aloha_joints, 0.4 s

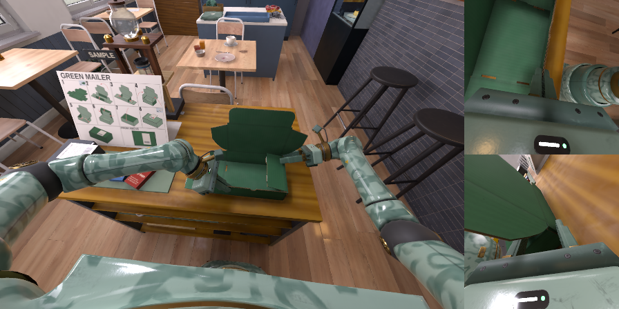R joints 38 26 -22 67 136 -104 -18, 510 -150 870, -6 94 -33, 79 -16 -59, 55. L joints 58 45 -78 117 92 -60 -11, 374 48 858, -2 -64 -77, -100 1 2, 3. Torso joints 319. Base. Head 6 53. Camera 146 8 1347, 60 6 -80, 10 -100 0
[1.005, 0.780, -1.357, 2.040, 1.602, -1.054, -0.188, 0.02, 0.661, 0.457, -0.383, 1.166, 2.376, -1.809, -0.308, 0.50, 0.319, 0.000, 0.000, 0.000, 0.099, 0.920]

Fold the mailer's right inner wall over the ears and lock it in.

[1.002, 0.776, -1.358, 2.035, 1.590, -1.050, -0.182, 0.00, 0.530, 0.540, -0.360, 1.529, 1.996, -1.556, -0.118, 0.61, 0.318, 0.000, 0.000, 0.000, 0.099, 0.919]
